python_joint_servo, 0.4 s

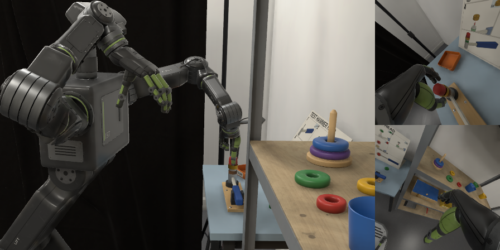R joints 133 63 -66 133 -67 109 -105, 270 -221 424, 0 0 -100, 100 -1 0, 96, tips 15 -12 123, 21 106 124, 4 106 125, -13 107 122, -28 104 102. L joints 107 49 -123 109 -103 101 -26, 429 335 118, 0 0 -100, 9 -100 1, 46, tips 15 -16 124, 24 -77 125, 7 -77 125, -10 -40 66, -21 -39 59. Torso joints 411. Base. Camera 591 -1173 636, -21 94 -25, 98 22 1
right.servo_j([2.318, 1.106, -1.154, 2.325, -1.176, 1.903, -1.835])
right.gripper.move(0.096)
right.move_thumb(0.015, -0.012, 0.123)
right.move_index(0.021, 0.106, 0.124)
right.move_middle(0.004, 0.106, 0.125)
right.move_ring(-0.013, 0.107, 0.122)
right.move_little(-0.028, 0.104, 0.102)
left.servo_j([1.866, 0.851, -2.141, 1.909, -1.790, 1.755, -0.460])
left.gripper.move(0.046)
left.move_thumb(0.015, -0.016, 0.124)
left.move_index(0.024, -0.077, 0.125)
left.move_middle(0.007, -0.077, 0.125)
left.move_ring(-0.010, -0.040, 0.066)
left.move_little(-0.021, -0.039, 0.059)
torso.move(0.411)
base.move(0.000, 0.000, 0.000)

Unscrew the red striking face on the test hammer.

right.servo_j([2.317, 1.105, -1.155, 2.325, -1.177, 1.903, -1.835])
left.servo_j([1.915, 1.135, -2.188, 2.203, -2.264, 1.446, -1.179])
